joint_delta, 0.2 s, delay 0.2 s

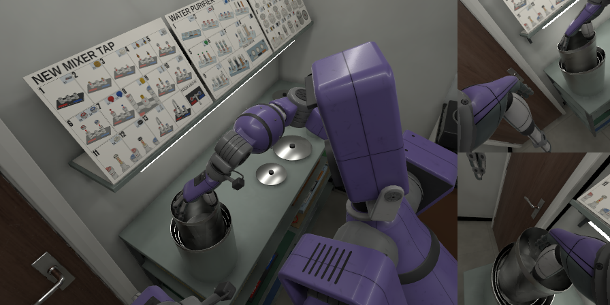R joints 137 9 -83 98 -100 68 -129, 458 172 240, -2 6 -100, 71 71 3, 87, tips 15 7 127, 21 109 123, 5 109 124, -12 109 121. L joints 6 75 84 126 97 -111 23, 304 408 301, 0 0 -100, -100 0 0, 96, tips 15 12 123, 21 -106 124, 4 -106 125, -13 -107 122. Torso joints 362. Base. Camera 65 436 847, 53 -54 -65, -78 -62 -11

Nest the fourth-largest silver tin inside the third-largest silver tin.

R447505453535424463539509t507454481i500500500m499523490r494518492 B500500500
